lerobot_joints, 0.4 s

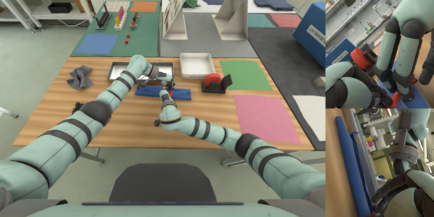R joints 39 21 -60 107 -2 -92 75, 505 -23 852, 60 -24 -77, 78 40 48, 20, tips 13 23 104, 18 56 105, 3 56 105. L joints 61 9 -23 46 110 -87 -45, 555 -45 847, -11 -35 -93, -1 94 -35, 0, tips 11 -49 100, 17 -35 103, 4 -32 101. Torso joints 239. Base. Head 0 52. Camera 132 0 1349, 51 0 -86, 0 -100 0
{"right_j1.pos": 39.2, "right_j2.pos": 21.0, "right_j3.pos": -59.5, "right_j4.pos": 106.9, "right_j5.pos": -2.3, "right_j6.pos": -92.0, "right_j7.pos": 74.5, "right_grip.pos": 25, "right_thumb_x.pos": 12.6, "right_thumb_y.pos": 23.0, "right_thumb_z.pos": 104.2, "right_index_x.pos": 18.0, "right_index_y.pos": 55.6, "right_index_z.pos": 105.0, "right_middle_x.pos": 3.3, "right_middle_y.pos": 55.6, "right_middle_z.pos": 104.9, "left_j1.pos": 61.1, "left_j2.pos": 8.6, "left_j3.pos": -22.7, "left_j4.pos": 45.5, "left_j5.pos": 110.1, "left_j6.pos": -87.4, "left_j7.pos": -45.2, "left_grip.pos": 0, "left_thumb_x.pos": 10.7, "left_thumb_y.pos": -49.0, "left_thumb_z.pos": 100.0, "left_index_x.pos": 17.1, "left_index_y.pos": -35.4, "left_index_z.pos": 102.9, "left_middle_x.pos": 4.2, "left_middle_y.pos": -32.3, "left_middle_z.pos": 100.9, "t1.pos": 239.3, "forward.pos": 0.0, "left.pos": 0.0, "turn_left.pos": 0.0, "pan.pos": 0.0, "tilt.pos": 51.6}

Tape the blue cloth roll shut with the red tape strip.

{"right_j1.pos": 38.8, "right_j2.pos": 20.9, "right_j3.pos": -59.5, "right_j4.pos": 107.6, "right_j5.pos": -2.3, "right_j6.pos": -92.6, "right_j7.pos": 74.3, "right_grip.pos": 18, "right_thumb_x.pos": 12.6, "right_thumb_y.pos": 27.0, "right_thumb_z.pos": 104.2, "right_index_x.pos": 18.0, "right_index_y.pos": 51.6, "right_index_z.pos": 105.0, "right_middle_x.pos": 3.3, "right_middle_y.pos": 51.6, "right_middle_z.pos": 104.9, "left_j1.pos": 61.1, "left_j2.pos": 8.3, "left_j3.pos": -22.6, "left_j4.pos": 44.5, "left_j5.pos": 110.1, "left_j6.pos": -87.3, "left_j7.pos": -46.0, "left_grip.pos": 0, "left_thumb_x.pos": 15.4, "left_thumb_y.pos": -63.0, "left_thumb_z.pos": 92.0, "left_index_x.pos": 15.6, "left_index_y.pos": -23.1, "left_index_z.pos": 96.4, "left_middle_x.pos": 4.2, "left_middle_y.pos": -30.1, "left_middle_z.pos": 100.1, "t1.pos": 238.9, "forward.pos": 0.0, "left.pos": -0.1, "turn_left.pos": 0.0, "pan.pos": 0.0, "tilt.pos": 51.5}
